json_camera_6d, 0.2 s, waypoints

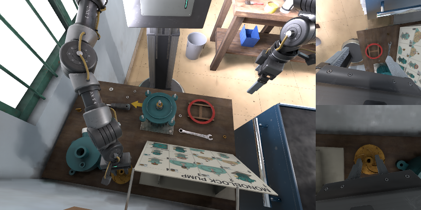R -162 294 663, 2 72 69, -99 9 -6, 39. L 370 -98 573, -2 45 89, -51 77 -39, 110. Base. Camera 758, 1 -45 -89
{"right": {"position": [-0.162, 0.294, 0.663], "rotation": [0.109, 0.686, -0.719, -0.994, 0.090, -0.064], "gripper": 0.039}, "left": {"position": [0.370, -0.098, 0.573], "rotation": [0.862, 0.460, -0.213, -0.506, 0.768, -0.392], "gripper": 0.110}, "base": [0.000, 0.000, 0.000]}

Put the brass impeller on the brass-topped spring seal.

{"right": {"position": [-0.162, 0.297, 0.666], "rotation": [0.109, 0.684, -0.721, -0.994, 0.089, -0.065], "gripper": 0.039}, "left": {"position": [0.370, -0.098, 0.573], "rotation": [0.862, 0.460, -0.211, -0.506, 0.768, -0.392], "gripper": 0.110}, "base": [0.000, 0.000, 0.000]}
